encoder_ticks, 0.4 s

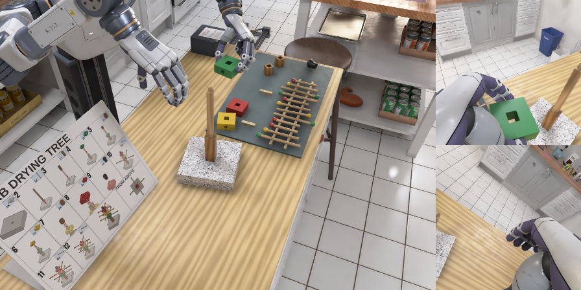R joints 101 33 -63 67 76 -89 14, 680 -206 381, -1 0 -100, 95 32 -1, 80, tips 15 -1 124, 21 95 125, 4 94 125, -12 95 122, -28 94 107. L joints 113 47 -105 106 78 -44 89, 611 92 274, 8 -60 -80, -99 -13 1, 55, tips 15 -11 124, 24 -81 125, 6 -81 125, -10 -42 56, -22 -42 51. Torso joints 695. Base. Camera 1229 -622 882, -48 52 -70, 73 68 1
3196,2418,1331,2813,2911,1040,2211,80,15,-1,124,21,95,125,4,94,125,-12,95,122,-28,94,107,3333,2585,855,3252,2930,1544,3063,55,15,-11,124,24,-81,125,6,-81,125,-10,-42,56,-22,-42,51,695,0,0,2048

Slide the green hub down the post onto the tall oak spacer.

3196,2418,1331,2812,2911,1040,2210,81,16,-1,124,21,95,125,4,94,125,-12,94,122,-28,95,107,3385,2385,885,3135,2880,1394,3297,39,16,-27,122,23,-73,124,6,-74,123,-10,-43,56,-21,-41,51,695,0,0,2048
